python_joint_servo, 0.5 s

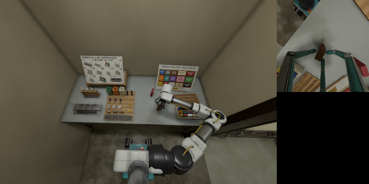R joints 72 55 -81 125 77 -91 55, 480 -209 107, 0 0 -100, 97 24 0, 36, tips 0 -34 200, 17 9 200, -17 9 200. Torso joints 411. Base. Camera 53 -7 1099, 50 2 -87, 3 -100 0
arm.servo_j([1.255, 0.963, -1.421, 2.179, 1.345, -1.582, 0.960])
arm.gripper.move(0.036)
arm.move_thumb(0.000, -0.034, 0.200)
arm.move_index(0.017, 0.009, 0.200)
arm.move_middle(-0.017, 0.009, 0.200)
torso.move(0.411)
base.move(0.000, 0.000, 0.000)

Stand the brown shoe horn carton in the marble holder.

arm.servo_j([1.253, 0.963, -1.421, 2.179, 1.342, -1.580, 0.960])
arm.gripper.move(0.020)
arm.move_thumb(0.000, -0.025, 0.200)
arm.move_index(0.010, 0.006, 0.201)
arm.move_middle(-0.010, 0.006, 0.200)
